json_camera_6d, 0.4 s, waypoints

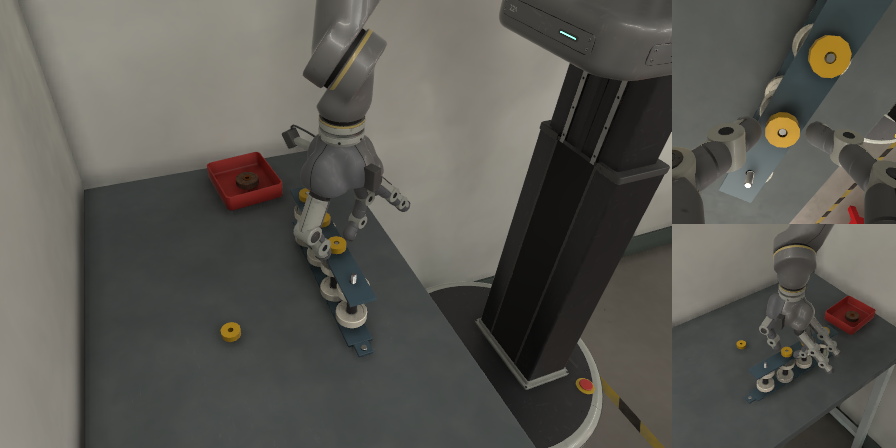R 2 20 773, -3 77 63, 68 -45 58, 37, tips 0 -31 176, 30 125 157, 0 29 178, -30 124 157. Base. Camera 629, 2 -77 -63
{"arm": {"position": [0.002, 0.020, 0.773], "rotation": [-0.735, -0.447, 0.510, 0.678, -0.451, 0.581], "gripper": 0.037, "thumb": [0.000, -0.031, 0.176], "index": [0.030, 0.125, 0.157], "middle": [0.000, 0.029, 0.178], "ring": [-0.030, 0.124, 0.157]}, "base": [0.000, 0.000, 0.000]}

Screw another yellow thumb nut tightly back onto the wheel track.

{"arm": {"position": [0.002, 0.021, 0.773], "rotation": [-0.822, -0.379, 0.425, 0.569, -0.509, 0.646], "gripper": 0.033, "thumb": [0.000, -0.027, 0.176], "index": [0.030, 0.125, 0.157], "middle": [0.000, 0.026, 0.178], "ring": [-0.030, 0.124, 0.157]}, "base": [0.000, 0.000, 0.000]}
